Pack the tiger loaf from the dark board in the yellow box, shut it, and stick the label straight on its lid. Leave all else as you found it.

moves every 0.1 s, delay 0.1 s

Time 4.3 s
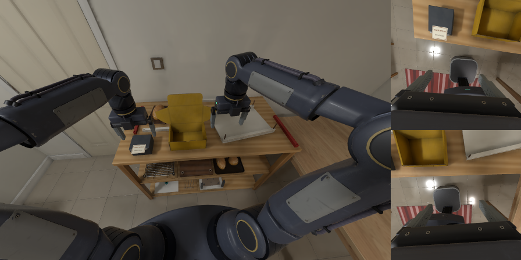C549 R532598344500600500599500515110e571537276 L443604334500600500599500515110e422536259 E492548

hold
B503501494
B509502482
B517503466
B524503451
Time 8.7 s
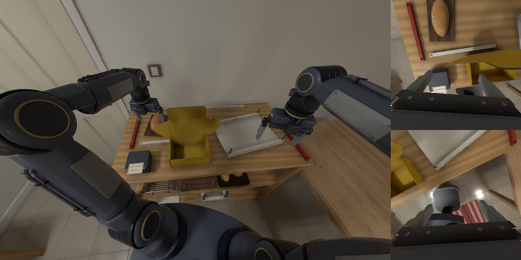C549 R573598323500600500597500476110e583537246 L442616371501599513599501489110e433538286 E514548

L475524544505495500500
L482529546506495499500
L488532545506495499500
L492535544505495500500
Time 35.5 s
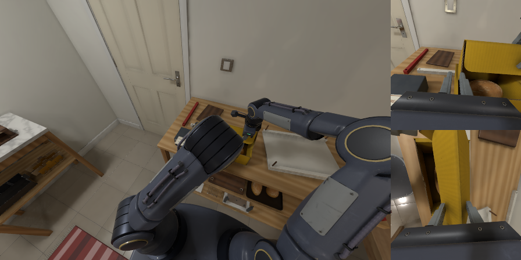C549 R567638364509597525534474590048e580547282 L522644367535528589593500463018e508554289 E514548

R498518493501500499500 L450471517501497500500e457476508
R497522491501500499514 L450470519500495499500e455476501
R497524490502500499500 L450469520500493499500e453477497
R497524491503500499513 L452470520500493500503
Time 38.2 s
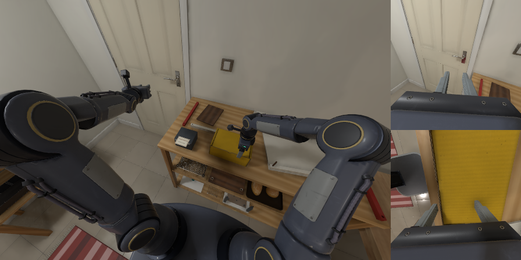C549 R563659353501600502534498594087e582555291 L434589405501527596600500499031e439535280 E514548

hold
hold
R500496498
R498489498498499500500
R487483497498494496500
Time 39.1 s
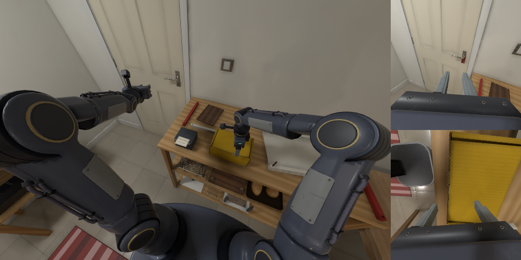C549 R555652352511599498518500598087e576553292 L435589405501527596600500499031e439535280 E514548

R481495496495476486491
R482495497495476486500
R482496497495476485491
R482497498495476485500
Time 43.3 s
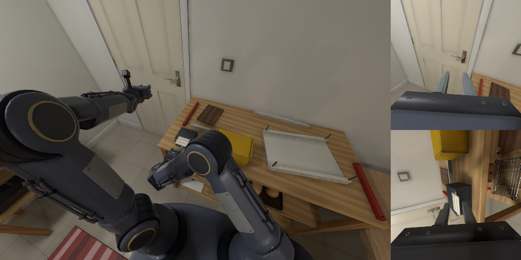C549 R482657352532541585485591461030e508569293 L435589405501527596600500499031e440535280 E514548

R505513515
R506507516
R507502515500500500500
R507500514
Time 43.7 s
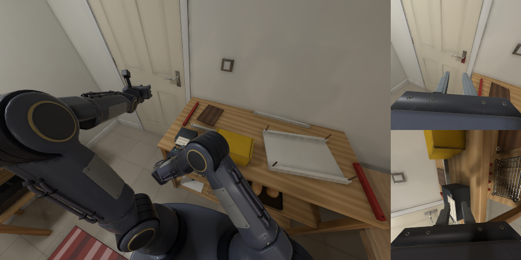C549 R483662359533542584484591461027e508574296 L435589405501527596600500499031e440535280 E514548

R506499511
R504499508
R502498504
R501499500
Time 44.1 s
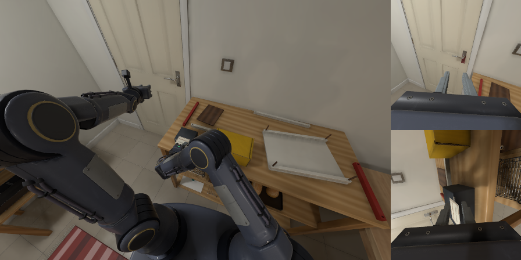C549 R485663364533542584484591461027e510575298 L435589405501527596600500499031e440535280 E514548

hold
R501499498500500500473
R501499499
hold
hold
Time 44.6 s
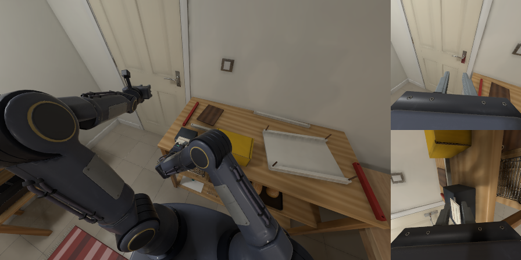C549 R486663364533543584484591460027e510575298 L435589405501527596600500499031e440535280 E514548

hold
hold
hold
R500498499499500497500
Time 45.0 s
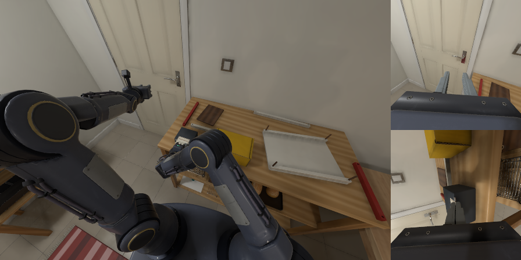C549 R486663365533543584484591460000e510575298 L435589405501527596600500499031e440535280 E514548

R500497499498500493500
R500495499496500490500
R500494499495500488500e498504501
R500492499496500489500
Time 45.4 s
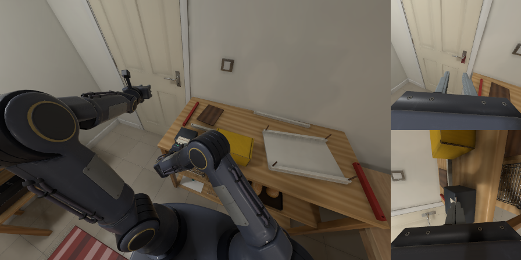C549 R486662364537542583493590457000e509575298 L435589405501527596600500499031e440535280 E514548

R499490499498500491500
R499486499499499494500
R498483499500499497500
R496480498502500499500
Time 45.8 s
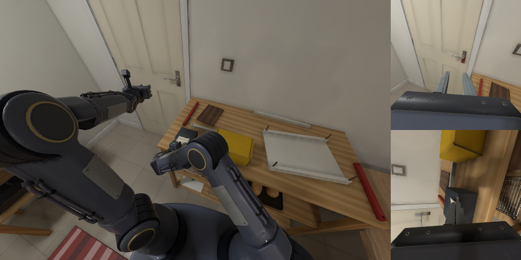C549 R486660364543542580504587452000e508576298 L435589405501527596600500499031e440535279 E514548

R495479498
R495482498503500502500
R498492501
R499496501
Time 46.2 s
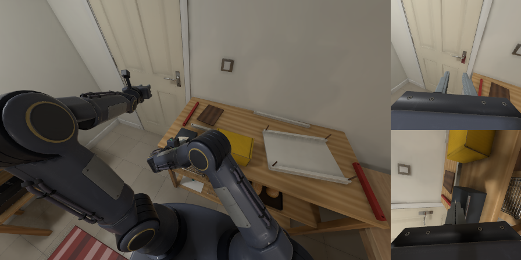C549 R484653365543541580505588452000e509573297 L435589405501527596600500499031e440535280 E514548

hold
hold
R512494498
R525488498500500501500
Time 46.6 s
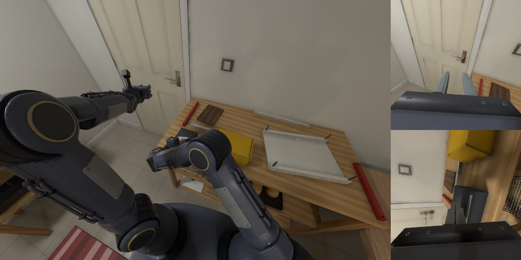C549 R483652365543541581505588453000e509573296 L435589405501527596600500499031e440535280 E514548

R539484499498500503500
R547483498497501505500e542471501
R552486498496502506500
R554489498495502508500
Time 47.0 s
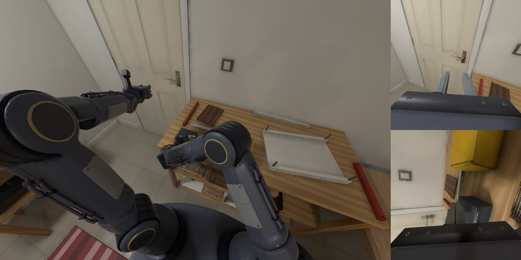C549 R498646365541544580501587451000e521562296 L435589405501527596600500499031e440535280 E514548

R554492498494501509500
R555493497494501509500
R554494497494502509500
R553494497494502508500
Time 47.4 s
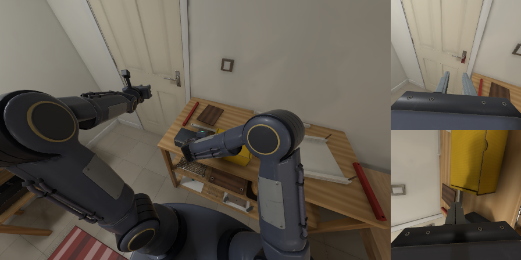C549 R520643365537555575490582444000e543551293 L435589405501527596600500499031e440535280 E514548

R553495497494502508500
R554497497495502509500
R553502497495501508500
R552506497496501507500
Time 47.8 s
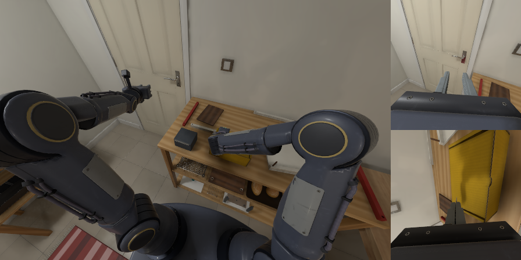C549 R543641364531566569478575438000e562545285 L435589405501527596600500499031e440535280 E514548

R542506498497501504500
R531505498
R516503499
hold
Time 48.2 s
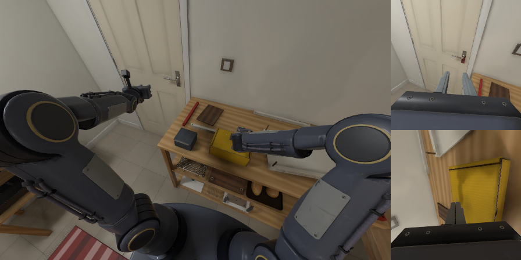C549 R561644364527571565473570434000e573544280 L435589405501527596600500499031e439535280 E514548

R500499499
hold
R500500499
R500504499
R500509499
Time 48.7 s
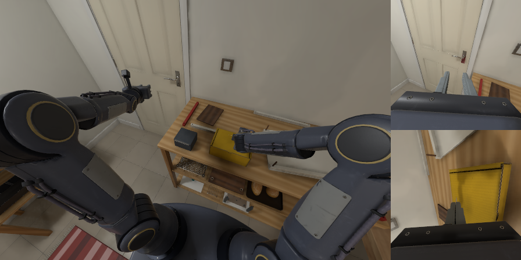C549 R562644364527571565473571435000e573544280 L435589405501527596600500499031e439535280 E514548

R499514499
R499517498498500501500
R498517495495500503500
R498515492492500504500
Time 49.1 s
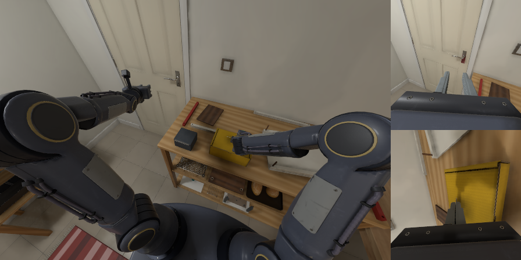C549 R562650364527572564473570434000e572547284 L435589405501527596600500499031e440535280 E514548

R498513493492500503500e504504505
R499511495493500503500
R499508498495500502500
R500505499497500502513
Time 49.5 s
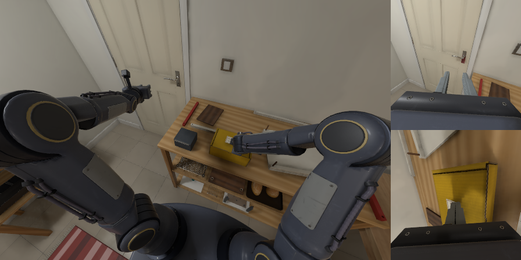C549 R561656362523580556469561427000e574548287 L435589405501527596600500499031e439535280 E514548

R500502499498500501500
hold
hold
hold
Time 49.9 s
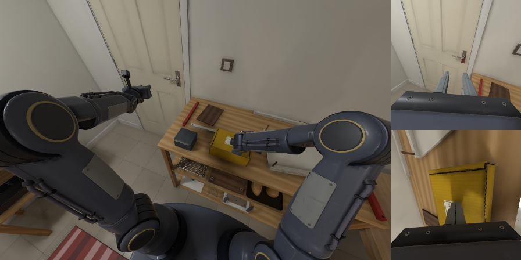C549 R561657362522582553469558425000e574549287 L435589405501527596600500499031e440535280 E514548

hold
hold
R501500500
R501497501
R500491497501502501500
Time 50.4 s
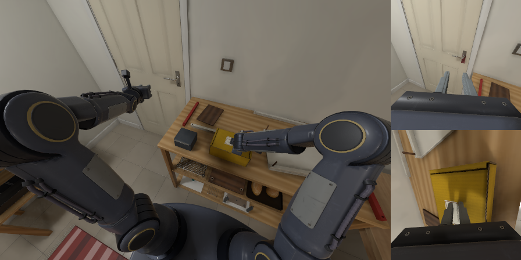C549 R561657362522582553468558425013e574549287 L435589405501527596600500499031e440535280 E514548

R498485492502506504500
R496485491502513509500
R495489494502520513500
R495494499501524516500
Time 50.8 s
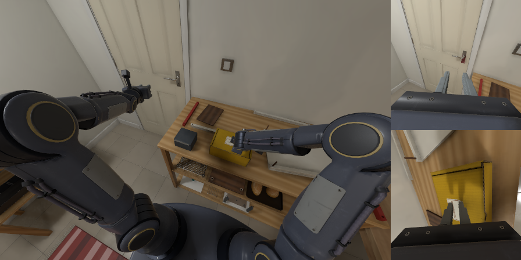C549 R560653360522582553462557428013e575546283 L435589405501527596600500499031e439535280 E514548

R496497501500524517500
R496499502499524516500
R496500502497525515503
R496500502496525515500
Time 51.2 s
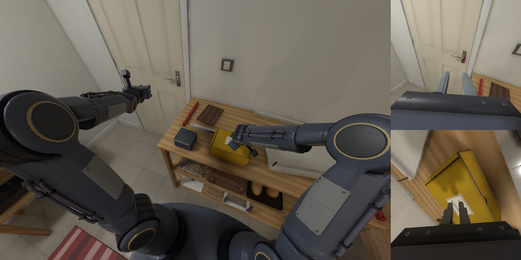C549 R558651360520586547428545447013e576547283 L435589405501527596600500499031e440535280 E514548

R496500501495525515500
R497501501494525514500
R496501502493525513500
R496502502492525511500
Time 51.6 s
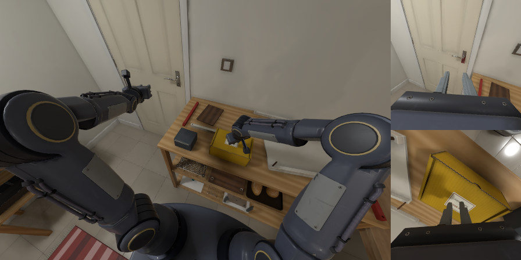C549 R556651362514594532404521481016e577550287 L435589405501527596600500499031e439535280 E514548

R496502502491526511500
R496502501490525510500
R497502501490524508500
R497502501491520506500
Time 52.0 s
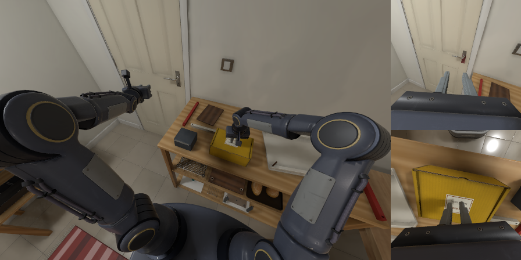C549 R554652363507599515402505517016e578554292 L435589405501527596600500499031e439535280 E514548

R498502501494514505500
R499500500497508503500
hold
hold
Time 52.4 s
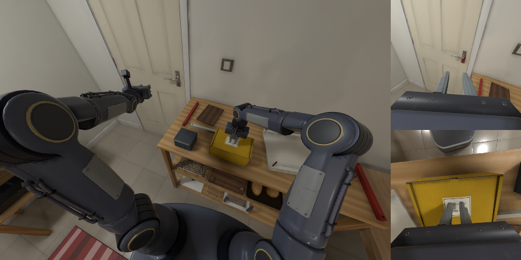C549 R553653363502600504408500538016e578558296 L435589405501527596600500499031e439535280 E514548

hold
R499508499
R499515499
R499518499
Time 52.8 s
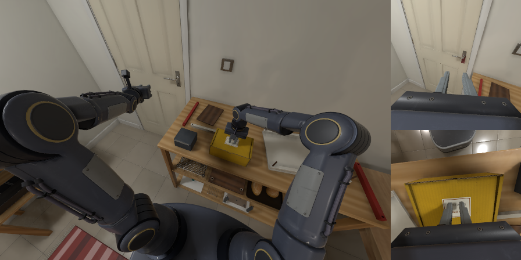C549 R553655363502600504408500538016e577558297 L435589405501527596600500499031e439535280 E514548

R500514499
R500508499
R501503499
R501499500
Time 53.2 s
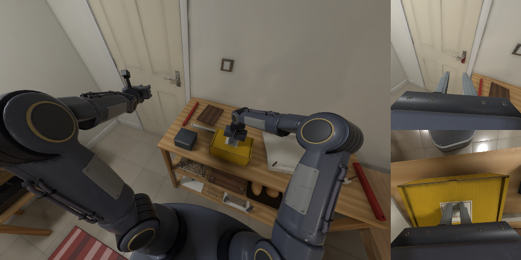C549 R553659364502600504408500538016e577560299 L435589405501527596600500499031e440535280 E514548

R502494501
R504493507
R505496511
R504504509
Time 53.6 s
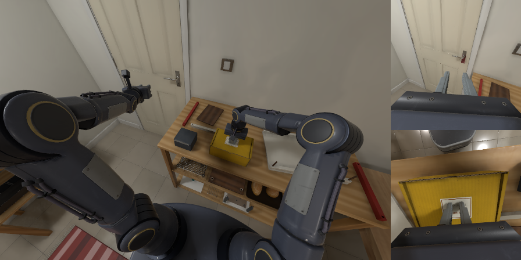C549 R554657366502600504408500538016e577560299 L435589405501527596600500499031e439535280 E514548

R502508504
R501506501
hold
R502499500
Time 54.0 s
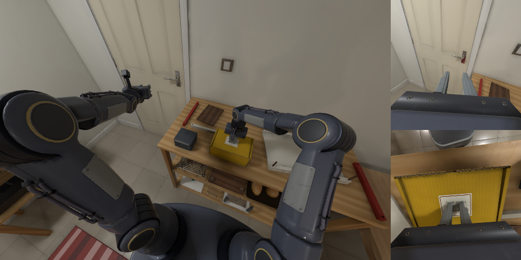C549 R554659368502600504408500538016e577562301 L435589405501527596600500499031e439535280 E514548

R502494502
R504493507
R505496511
R505504508
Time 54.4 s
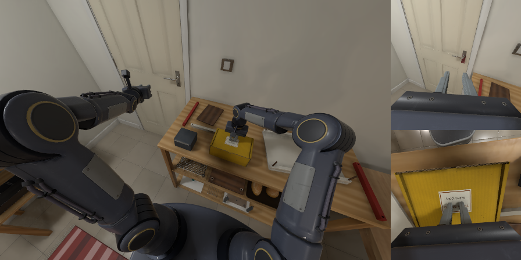C549 R555657369502600504408500538016e577563301 L435589405501527596600500499031e439535280 E514548

R503508504
R501507501
hold
hold
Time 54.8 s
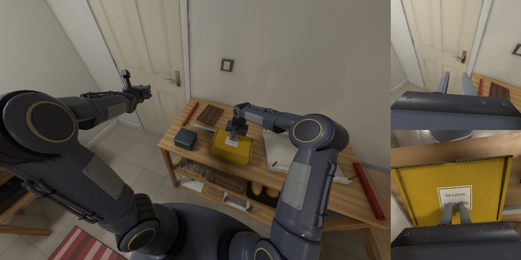C549 R556659372502600504408500538016e577565303 L435589405501527596600500499031e439535280 E514548

hold
hold
R501496498
R501488496500500500505
R505478492
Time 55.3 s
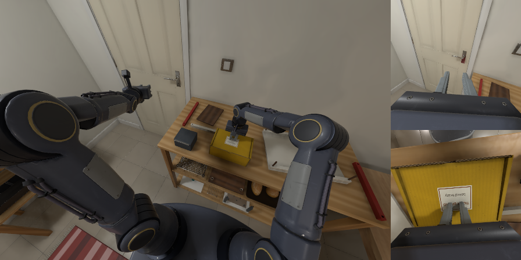C549 R556658372502600503408500538016e578565303 L435589405501527596600500499031e440535280 E514548

R511473487500499500516
R524474481
R535479476500500500514
R542482473
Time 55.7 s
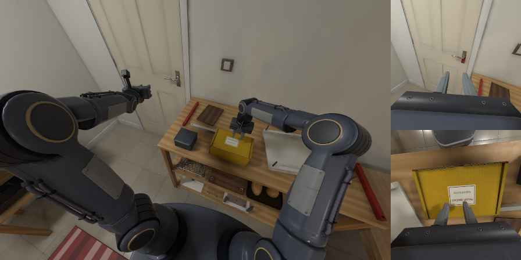C549 R562649367502600504407500537032e581559296 L435589405501527596600500499031e439535280 E514548

R542483473500500500511
R541483473
R542482473500500500511
R541483473
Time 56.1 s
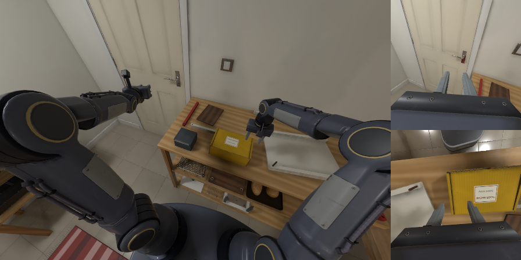C549 R579641357502600504407500538053e589552283 L435589405501527596600500499031e439535280 E514548

R539484474500500500505
R533486479
R524490484
R512495491
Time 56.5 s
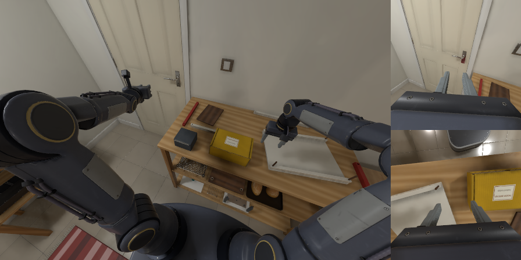C549 R595635347501600504407500538070e594548271 L435589405501527596600500499031e439535280 E514548

hold
R500499499
hold
hold
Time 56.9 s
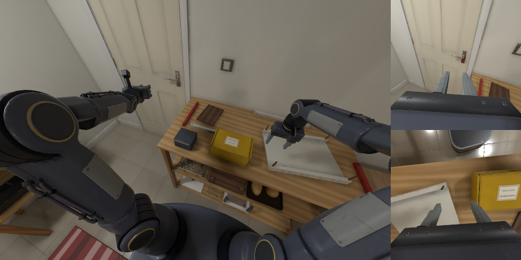C549 R598634344501600504407500538070e594547268 L435589405501527596600500499031e439535280 E514548

hold
hold
hold
hold
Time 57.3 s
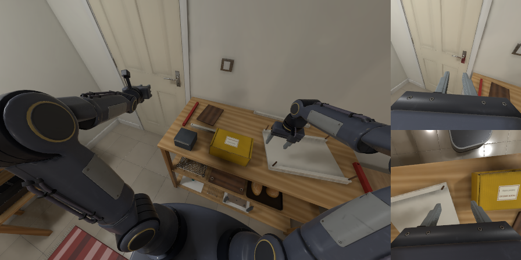C549 R598633344502600504407500538070e594547268 L435589405501527596600500499031e439535280 E514548

hold
